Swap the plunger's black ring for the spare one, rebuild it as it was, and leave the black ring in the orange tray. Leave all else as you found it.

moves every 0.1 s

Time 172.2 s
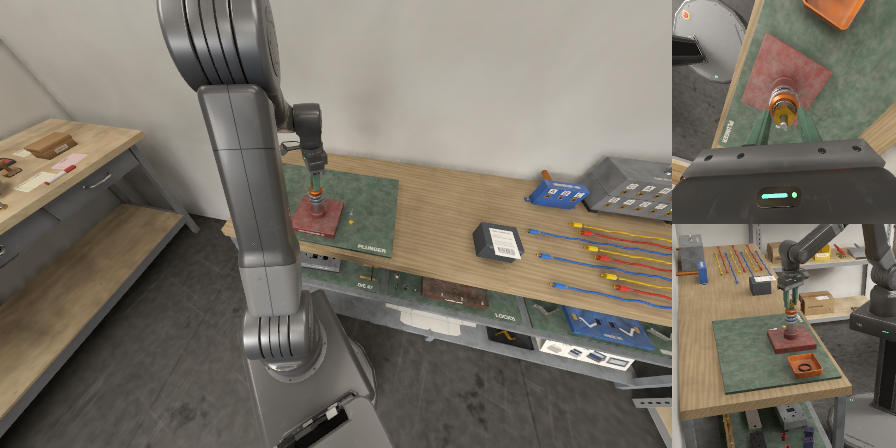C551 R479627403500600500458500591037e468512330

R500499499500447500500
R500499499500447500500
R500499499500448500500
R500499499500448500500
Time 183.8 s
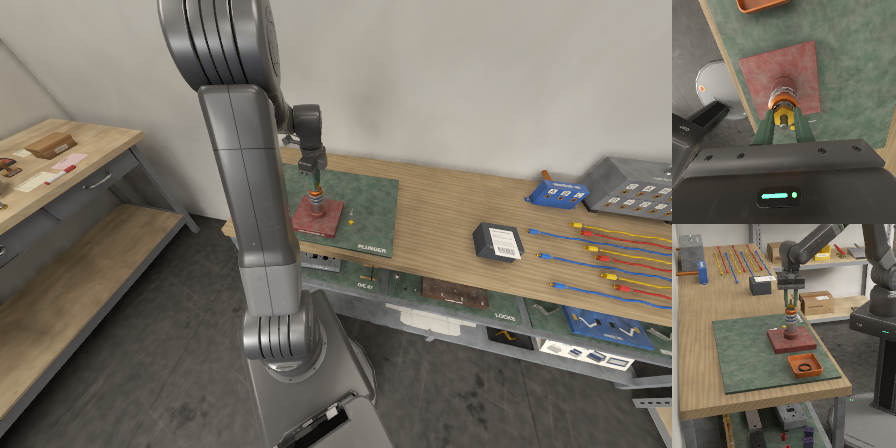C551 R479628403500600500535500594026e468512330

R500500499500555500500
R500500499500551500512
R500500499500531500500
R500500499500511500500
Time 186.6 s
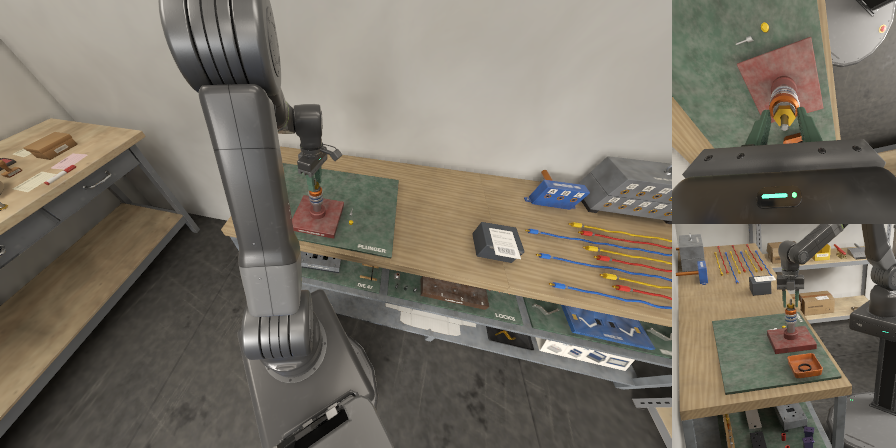C551 R479628403500600500466500406038e468513330

R499499499501447500500
R499499499501447500500
R500499498500447500500
R500500498500447500500
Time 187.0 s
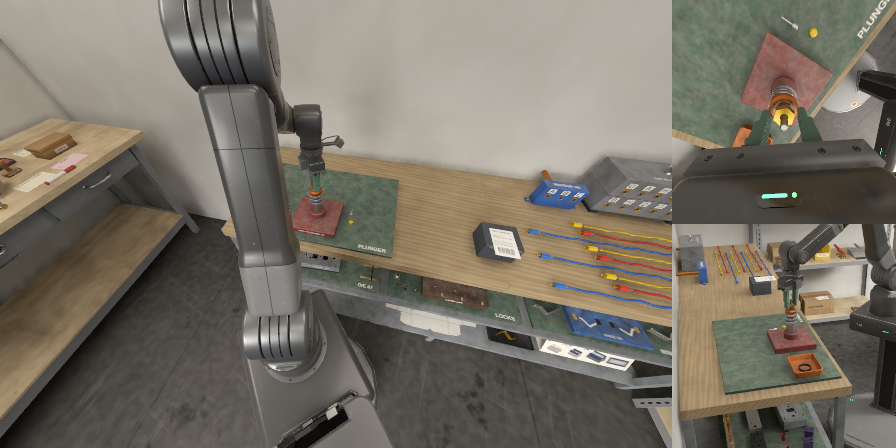C551 R479628403500600500544500410038e468512330

R500500499501447500500
R500499499501451500500
R500499499500470500500
R500499499500489500500
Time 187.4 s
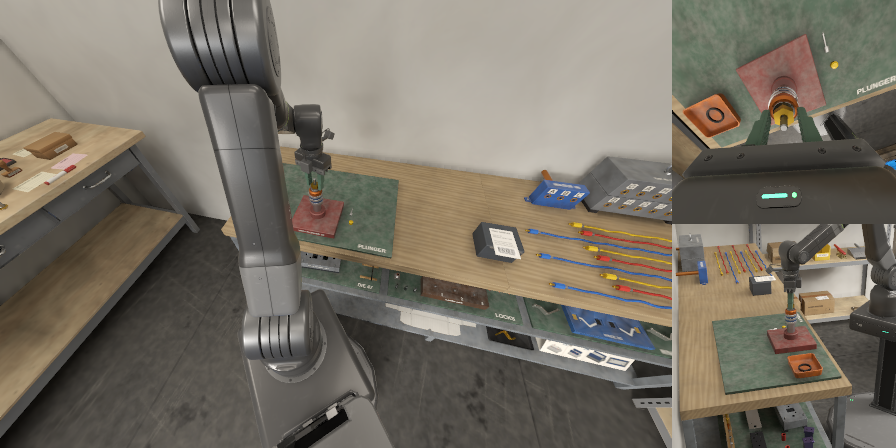C551 R479628403500600500585500448038e468512330

hold
R499499499500500500475
hold
hold
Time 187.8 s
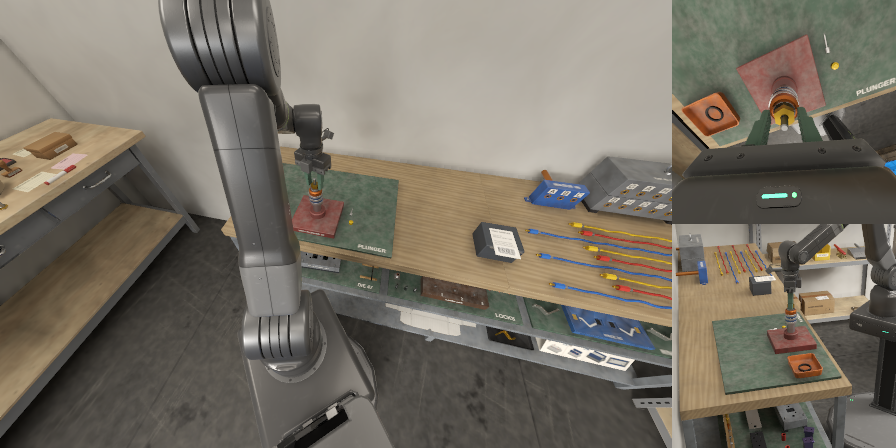C551 R479628403500600500586500449038e468512330

hold
hold
hold
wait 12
R500500499500524500500
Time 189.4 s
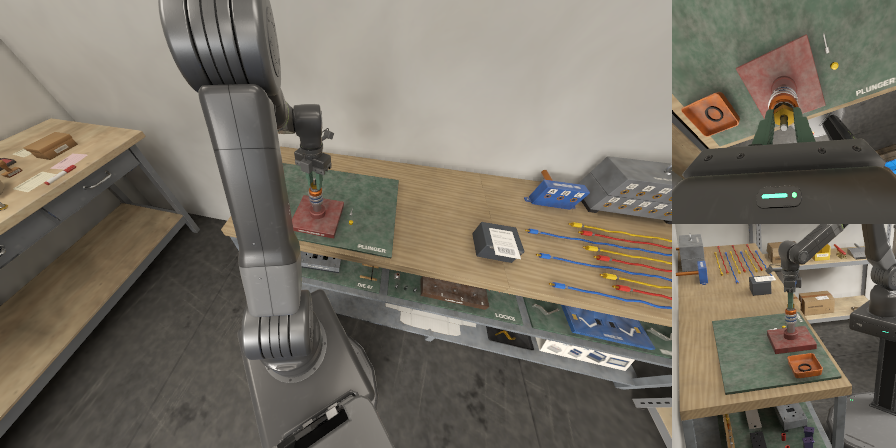C551 R479628403500600500586500449026e468512330

R500500499500547500500
R500500499500554500500
R499500499500554500500
R499500499500555499500
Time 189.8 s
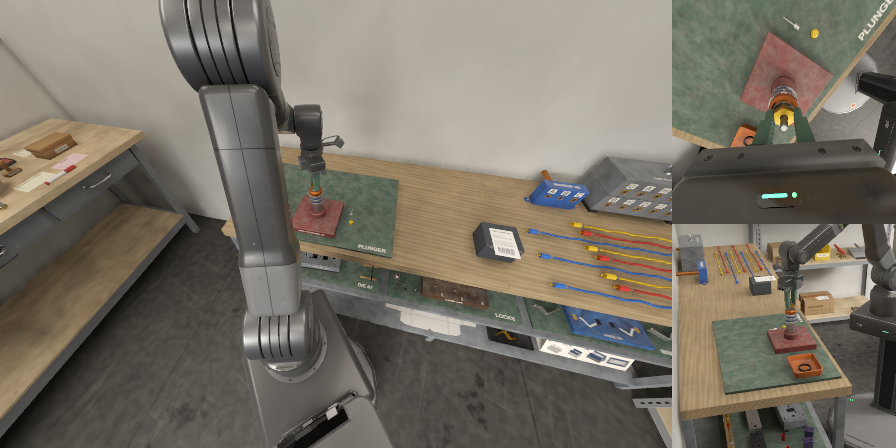C551 R479628403500600500527500404026e468512330

R499500499500555500500
R499500499500555500500
R499500499500555500500
R500500499500555500500
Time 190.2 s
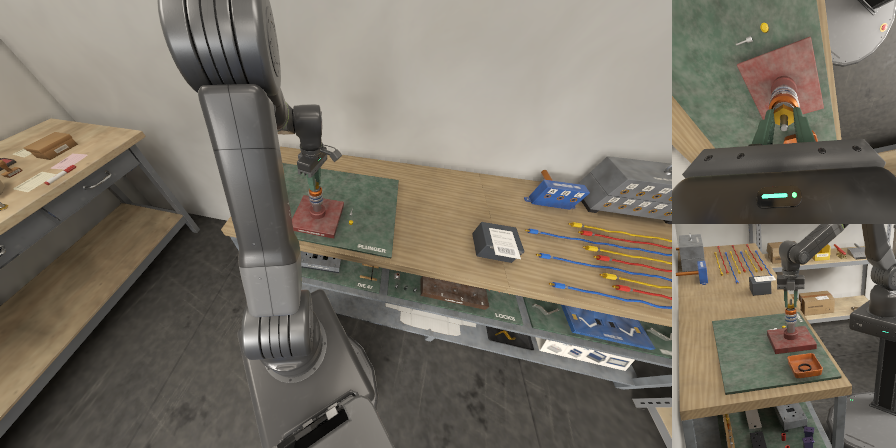C551 R479628403500600500447500415026e468512330

R500500499500554500500
R500500499500554500500
R500500499500555500500
R500500500500555500500
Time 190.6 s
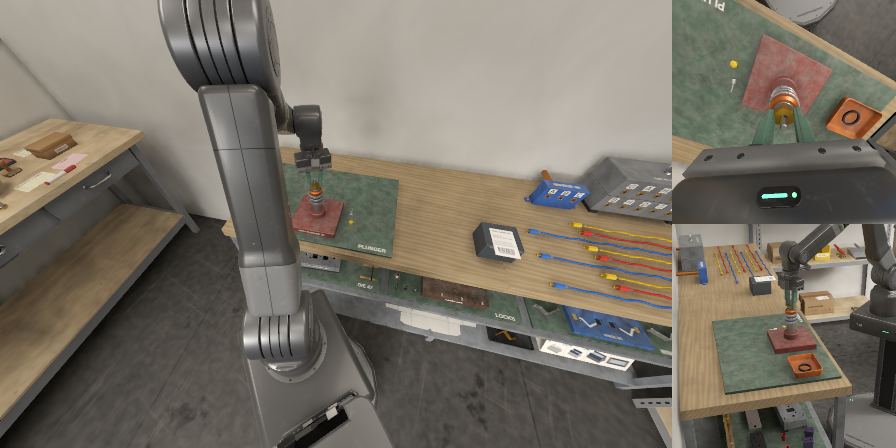C551 R479628403500600500402500482026e468512330

R500500500500555500500
R500500500500555500500
R500500500500555500500
R500500499500555500500
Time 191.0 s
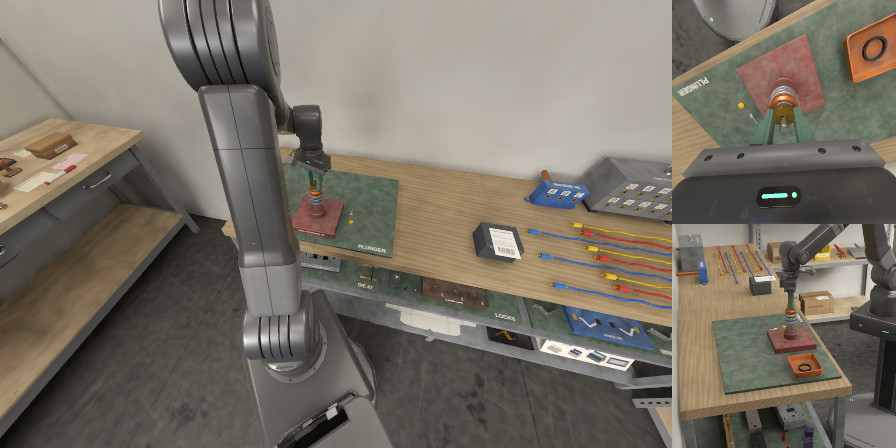C551 R479628403500600500421500561026e468512331

R500500499500555500500
R500500499500555500500
R500500499500555500500
R500500499500555500500
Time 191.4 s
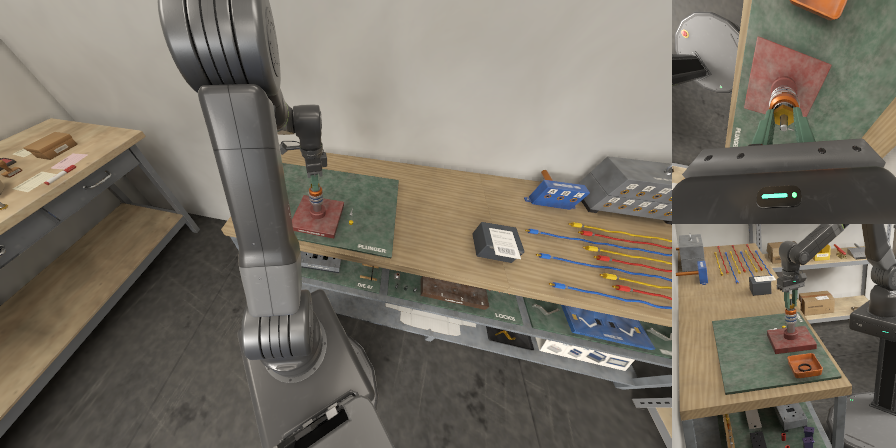C551 R479628403500600500492500600026e468513330

R500500499500555500500
R500500499500554500500
R500500499500554500500
R500500499500555500500
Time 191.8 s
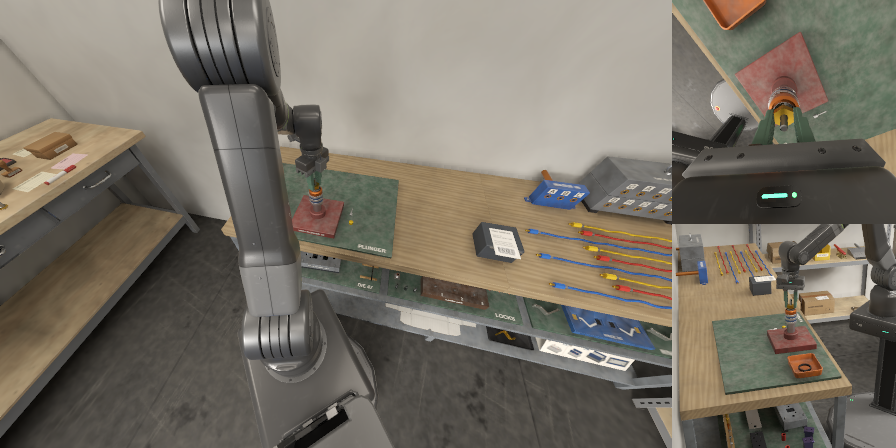C551 R479628403500600500560500580026e468513331

R500500499500551500512
R500500499500532500500
hold
hold
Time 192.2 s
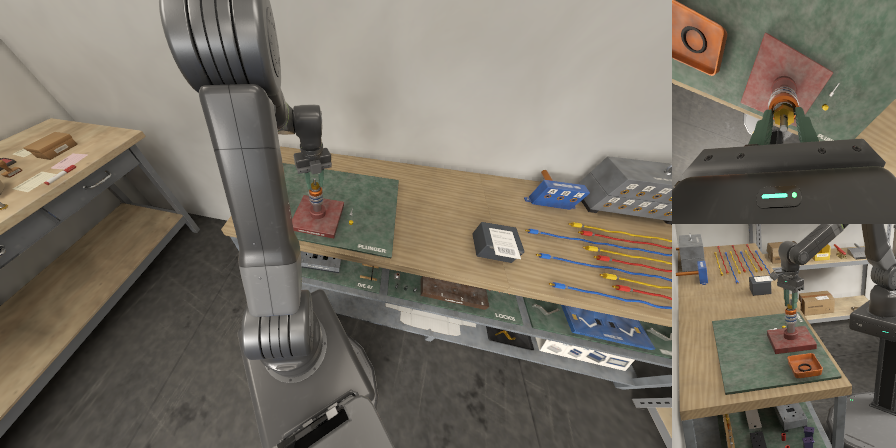C551 R479628403500600500595500532032e468513331

R500499499500496500500
R500499499500478500500
R500499499500458500500
R500499499500449500500
